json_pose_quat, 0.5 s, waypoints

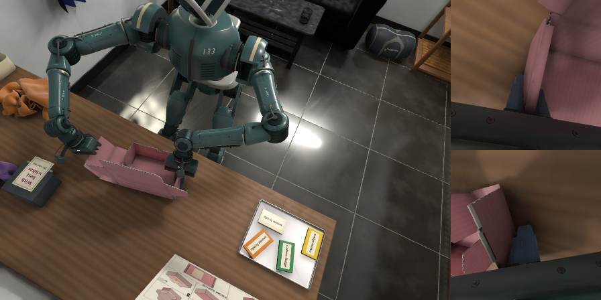R 537 -204 20, -4 47 -88, 8 -88 -47, 0. L 517 108 20, 39 3 -92, 10 -100 1, 9. Base. Camera 850 301 974, -49 -7 -87, -33 94 11
{"right": {"position": [0.537, -0.204, 0.020], "rotation": [0.241, -0.970, -0.042, 0.008], "gripper": 0.000}, "left": {"position": [0.517, 0.108, 0.020], "rotation": [0.007, -0.979, -0.049, -0.199], "gripper": 0.009}, "base": [0.000, 0.000, 0.000]}

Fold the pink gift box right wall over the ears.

{"right": {"position": [0.538, -0.192, 0.031], "rotation": [0.259, -0.965, -0.042, 0.011]}, "left": {"position": [0.515, 0.108, -0.003], "rotation": [0.009, -0.975, -0.048, -0.217], "gripper": 0.008}}
